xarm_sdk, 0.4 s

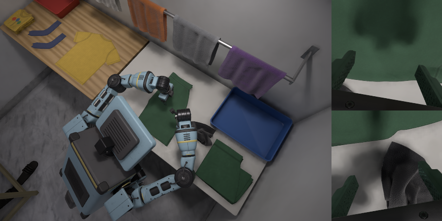R 598 -99 113, 4 -1 -100, 90 44 3, 90. L 640 113 115, 12 -5 -99, 90 43 9, 90. Base. Camera 356 -324 1267, 17 31 -94, 80 -60 -5
right.set_servo_cartesian([597.8, -98.5, 112.6, 178.5, 1.5, 116.2])
right.set_gripper_position(697)
left.set_servo_cartesian([640.1, 113.4, 115.1, 174.7, 5.4, 115.4])
left.set_gripper_position(698)
base.move(0.0, 0.0, 0.0)

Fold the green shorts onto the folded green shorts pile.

right.set_servo_cartesian([611.4, -107.1, 123.4, 179.6, 0.2, 98.8])
right.set_gripper_position(775)
left.set_servo_cartesian([627.1, 126.5, 125.1, 177.9, 1.6, 98.7])
left.set_gripper_position(775)
base.move(0.1, 0.1, 0.0)
